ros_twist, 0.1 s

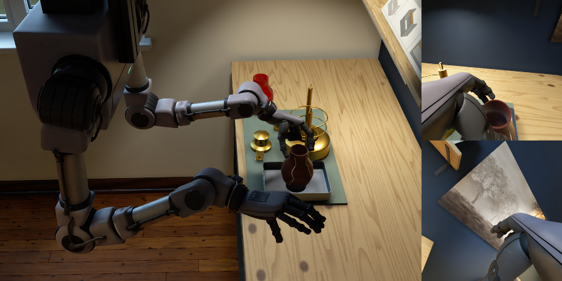R 505 -221 301, 65 -25 -72, 72 -12 69, 96, tips 15 -12 123, 26 105 124, 5 106 125, -16 106 122, -40 102 103. L 519 240 153, 30 -54 -79, -88 -48 0, 67, tips 15 -6 125, 24 -87 125, 5 -88 126, -11 -41 66, -27 -38 59. Base. Camera 430 -1086 1230, -10 78 -62, 99 11 -2

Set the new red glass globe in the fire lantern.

right_twist: {linear: {x: 0.000, y: 0.000, z: 0.000}, angular: {x: 0.00, y: 0.00, z: 0.00}}
right_gripper: {position: 0.096}
right_thumb: {thumb_x: 0.000, thumb_y: 0.000, thumb_z: 0.000}
right_index: {index_x: 0.000, index_y: 0.000, index_z: 0.000}
right_middle: {middle_x: 0.000, middle_y: 0.000, middle_z: 0.000}
right_ring: {ring_x: 0.000, ring_y: 0.000, ring_z: 0.000}
right_little: {little_x: 0.000, little_y: 0.000, little_z: 0.000}
left_twist: {linear: {x: -0.057, y: 0.091, z: 0.132}, angular: {x: 0.00, y: -0.01, z: 0.35}}
left_gripper: {position: 0.065}
left_thumb: {thumb_x: -0.008, thumb_y: 0.036, thumb_z: 0.000}
left_index: {index_x: -0.001, index_y: -0.014, index_z: 0.000}
left_middle: {middle_x: 0.000, middle_y: -0.010, middle_z: 0.005}
left_ring: {ring_x: 0.001, ring_y: 0.010, ring_z: -0.001}
left_little: {little_x: 0.001, little_y: 0.001, little_z: 0.010}
cmd_vel: {linear: {x: 0.000, y: 0.000}, angular: {z: 0.00}}
